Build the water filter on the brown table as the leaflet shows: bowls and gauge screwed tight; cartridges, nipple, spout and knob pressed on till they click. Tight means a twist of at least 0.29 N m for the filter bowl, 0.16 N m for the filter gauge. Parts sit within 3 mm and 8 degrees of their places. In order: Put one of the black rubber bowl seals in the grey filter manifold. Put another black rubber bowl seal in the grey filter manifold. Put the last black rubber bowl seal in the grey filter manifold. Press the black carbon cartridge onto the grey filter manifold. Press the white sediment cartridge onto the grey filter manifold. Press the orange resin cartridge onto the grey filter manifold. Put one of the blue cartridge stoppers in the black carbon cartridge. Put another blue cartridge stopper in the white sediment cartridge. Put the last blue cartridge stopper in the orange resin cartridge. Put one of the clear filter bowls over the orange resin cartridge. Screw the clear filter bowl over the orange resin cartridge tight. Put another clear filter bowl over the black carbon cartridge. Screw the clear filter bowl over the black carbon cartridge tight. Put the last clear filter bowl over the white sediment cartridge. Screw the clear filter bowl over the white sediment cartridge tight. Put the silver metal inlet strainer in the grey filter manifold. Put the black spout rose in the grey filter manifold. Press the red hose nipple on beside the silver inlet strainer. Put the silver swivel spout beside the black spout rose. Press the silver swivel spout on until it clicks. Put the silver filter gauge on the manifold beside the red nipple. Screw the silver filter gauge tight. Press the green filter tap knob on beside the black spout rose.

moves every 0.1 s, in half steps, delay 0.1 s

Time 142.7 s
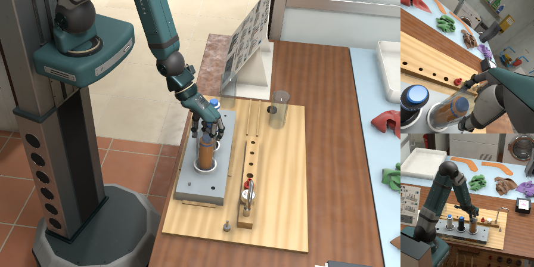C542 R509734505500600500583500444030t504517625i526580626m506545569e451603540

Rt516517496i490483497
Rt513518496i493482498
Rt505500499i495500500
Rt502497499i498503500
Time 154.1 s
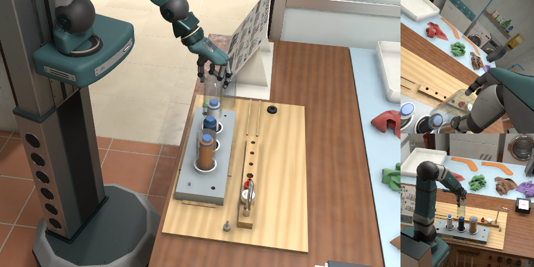C542 R513703527500600500591500459033t515514624i516581626m506545562e426590561

hold
hold
hold
R499500497
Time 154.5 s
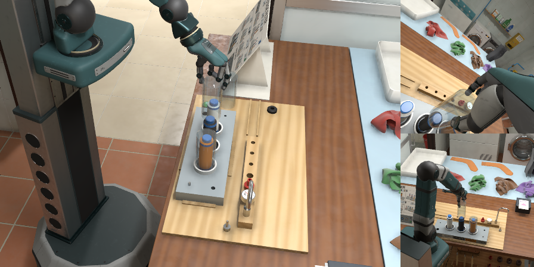C542 R512703526500600500591500459033t515514624i516581626m506545562e426590561

hold
hold
hold
R499510502
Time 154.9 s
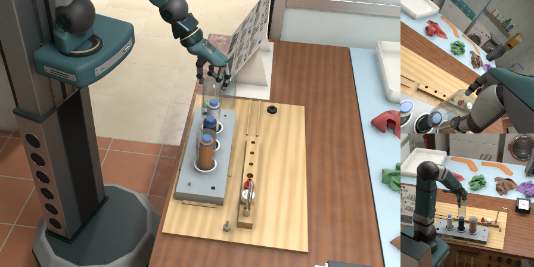C542 R512703526500600500591500459033t515514624i516581626m506545562e426590560

R497526505
R497542505
R499550502
R500558500
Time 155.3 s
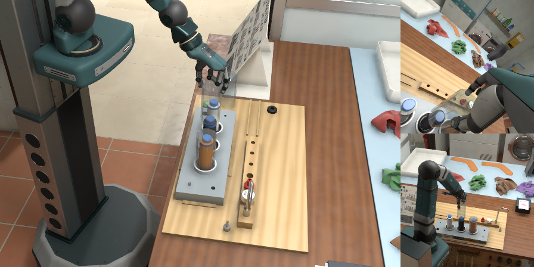C542 R512708526500600500591500459033t515515624i516581626m506545562e430591559

R500562500
R500564500
R500562500
R498556499
